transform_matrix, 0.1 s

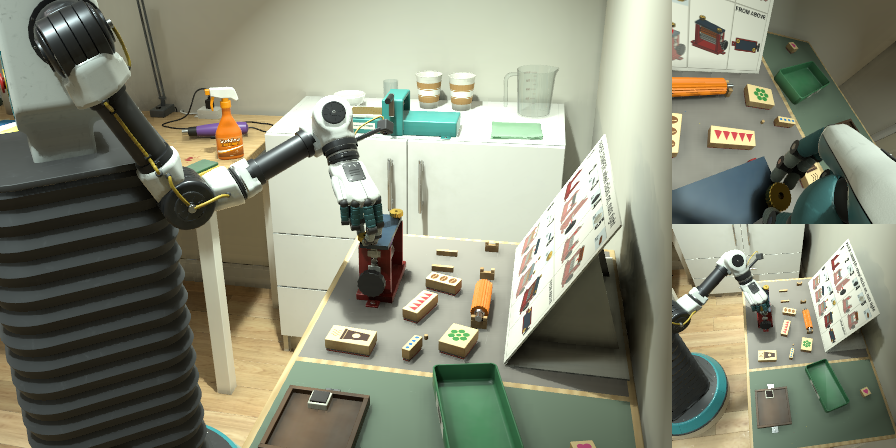R 443 -325 133, 0 0 -100, -5 -100 0, 24, tips 15 27 125, 23 65 126, 6 66 125, -10 40 66, -21 39 59. Base. Camera -113 -1438 728, 37 83 -42, 90 -42 -4
matrix: 0.999 -0.045 0.002 0.443 -0.045 -0.999 0.002 -0.325 0.002 -0.002 -1.000 0.133; gripper: 0.024; thumb: 0.015 0.027 0.125; index: 0.023 0.065 0.126; middle: 0.006 0.066 0.125; ring: -0.010 0.040 0.066; little: -0.021 0.039 0.059
base: 0.000 0.000 0.000

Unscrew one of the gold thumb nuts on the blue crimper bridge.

matrix: 1.000 -0.028 -0.007 0.442 -0.028 -1.000 0.002 -0.325 -0.007 -0.002 -1.000 0.133; gripper: 0.006; thumb: 0.016 0.040 0.121; index: 0.022 0.060 0.124; middle: 0.006 0.061 0.123; ring: -0.010 0.040 0.063; little: -0.021 0.039 0.057
